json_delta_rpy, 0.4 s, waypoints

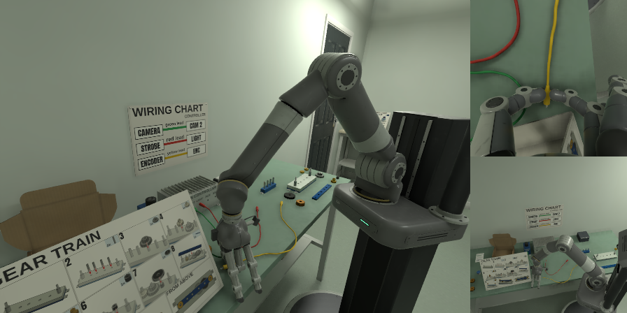R 572 19 8, 0 1 -100, -26 96 1, 5, tips 0 -17 158, 30 113 166, 0 11 160, -30 115 165. Base. Camera 703 565 563, -23 -92 -31, -97 23 3

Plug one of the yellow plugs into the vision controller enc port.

{"arm": {"position": {"x": 0.6, "y": 0.4, "z": 32.0}, "grip": 0.00, "thumb": {"thumb_x": 0.0, "thumb_y": 8.0, "thumb_z": -3.9}, "index": {"index_x": 0.0, "index_y": -4.3, "index_z": 2.9}, "middle": {"middle_x": 0.0, "middle_y": -12.1, "middle_z": -6.8}, "ring": {"ring_x": 0.0, "ring_y": 1.0, "ring_z": -1.0}}}
